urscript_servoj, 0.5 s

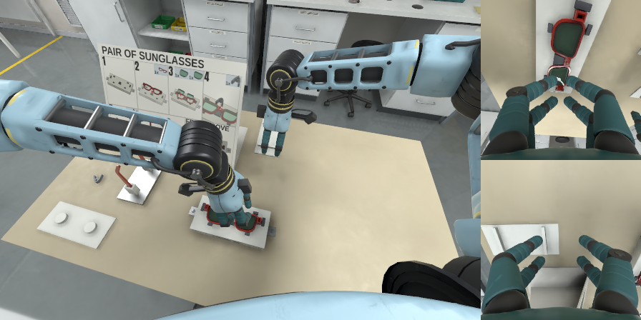R joints 108 37 -119 96 -77 71 76, 497 -170 75, 0 0 -100, -92 40 0, 52, tips 19 -34 131, 19 34 131, -19 34 131, -19 -34 131. L joints 106 20 -109 122 -82 55 85, 303 -41 85, -6 -26 -96, 97 -22 -1, 11, tips 18 15 130, 19 -13 130, -19 -12 130, -19 13 130. Torso joints 724. Base. Camera 127 -13 534, 57 -9 -81, -16 -99 0
servoj([1.8807, 0.6520, -2.0779, 1.6725, -1.3483, 1.2405, 1.3298]) # right
rq_move(137) # right
set_thumb([0.019, -0.034, 0.131]) # right
set_index([0.019, 0.034, 0.131]) # right
set_middle([-0.019, 0.034, 0.131]) # right
set_ring([-0.019, -0.034, 0.131]) # right
servoj([1.8523, 0.3536, -1.9088, 2.1357, -1.4392, 0.9647, 1.4807]) # left
rq_move(229) # left
set_thumb([0.018, 0.015, 0.130]) # left
set_index([0.019, -0.013, 0.130]) # left
set_middle([-0.019, -0.012, 0.130]) # left
set_ring([-0.019, 0.013, 0.130]) # left
set_torso([0.724])
set_base([0.000, 0.000, 0.0000])

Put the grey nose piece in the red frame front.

servoj([1.8795, 0.6513, -2.0784, 1.6714, -1.3486, 1.2401, 1.3295]) # right
rq_move(136) # right
set_middle([-0.019, 0.033, 0.131]) # right
set_ring([-0.019, -0.033, 0.131]) # right
servoj([2.0755, 0.8493, -1.9113, 2.2912, -1.3334, 1.1340, 1.7607]) # left
rq_move(191) # left
set_thumb([0.018, 0.022, 0.131]) # left
set_index([0.019, -0.022, 0.131]) # left
set_middle([-0.019, -0.021, 0.131]) # left
set_ring([-0.019, 0.022, 0.131]) # left
